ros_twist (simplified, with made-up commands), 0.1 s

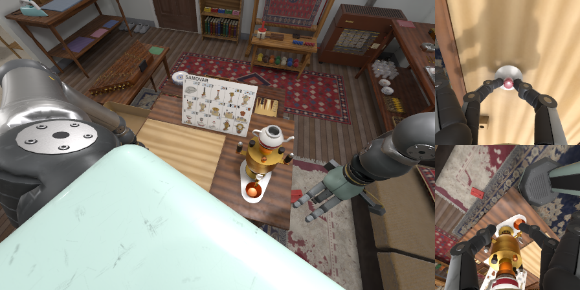R 423 -140 342, -1 0 -100, -94 35 1, 40, tips 0 -30 145, 23 103 129, 0 28 147, -23 102 129. L 227 604 40, 0 -1 -100, 94 33 0, 16, tips 0 19 146, 23 -103 129, 0 -15 147, -23 -102 129. Base. Head 35 58. Camera 107 38 876, 43 30 -85, 57 -82 0

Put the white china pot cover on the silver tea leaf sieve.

right_twist: {linear: {x: 0.000, y: 0.000, z: 0.000}, angular: {x: 0.00, y: 0.00, z: 0.00}}
right_gripper: {position: 0.041}
right_thumb: {thumb_x: 0.000, thumb_y: 0.000, thumb_z: 0.000}
right_index: {index_x: 0.000, index_y: 0.000, index_z: 0.000}
right_middle: {middle_x: 0.000, middle_y: 0.000, middle_z: 0.000}
right_ring: {ring_x: 0.000, ring_y: 0.000, ring_z: 0.000}
left_twist: {linear: {x: 0.000, y: 0.000, z: 0.000}, angular: {x: 0.00, y: 0.00, z: 0.00}}
left_gripper: {position: 0.001}
left_thumb: {thumb_x: 0.000, thumb_y: 0.000, thumb_z: 0.000}
left_index: {index_x: 0.000, index_y: 0.000, index_z: 0.000}
left_middle: {middle_x: 0.000, middle_y: 0.012, middle_z: -0.003}
left_ring: {ring_x: 0.000, ring_y: 0.000, ring_z: 0.000}
cmd_vel: {linear: {x: 0.000, y: 0.000}, angular: {z: 0.00}}
head: {pan: 0.00, tilt: 0.00}
